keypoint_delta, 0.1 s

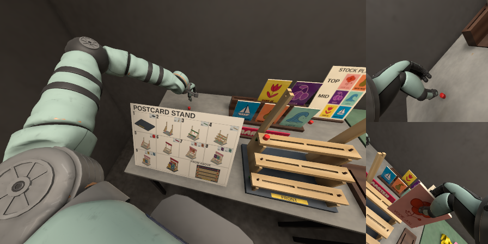R 477 154 117, 3 99 16, 22 -17 96, 3, tips 13 31 105, 21 46 106, 6 47 106. L 26 440 548, 9 99 12, -36 15 -92, 30, tips 13 -19 105, 20 -61 105, 5 -60 106. Base. Head 28 44. Camera 575, -4 77 64, 100 5 0

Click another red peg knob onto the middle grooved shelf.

R500500500502500505500502496t500504499i499498499m500498499 L493538537480498483495505487t500500500i500500500m500500500 B500500500 E500500
